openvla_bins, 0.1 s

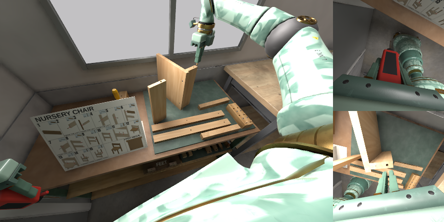R 162 -264 570, -1 65 76, 71 -53 46, 6. L -406 241 308, 13 81 57, 90 -34 28, 42. Base. Head -27 50. Camera 628, 0 -64 -77

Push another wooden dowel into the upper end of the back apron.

126 127 129 128 128 128 11 128 128 128 128 128 128 74 128 128 128 128 128
